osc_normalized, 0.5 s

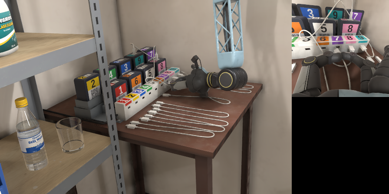R 646 -330 42, 92 -33 -22, -33 -94 3, 0, tips 0 -7 150, 30 126 155, 0 10 161, -30 126 155. Base. Camera 191 822 484, 43 -82 -37, -90 -43 -9

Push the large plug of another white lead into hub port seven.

[-0.083, 0.010, 0.004, 0.062, 0.112, 0.021, 1.00, 0.000, 0.000, 0.000, 0.000, 0.000, 0.000, 0.000, 0.012, 0.009, 0.000, 0.000, 0.000, 0.001, 0.000, 0.001]
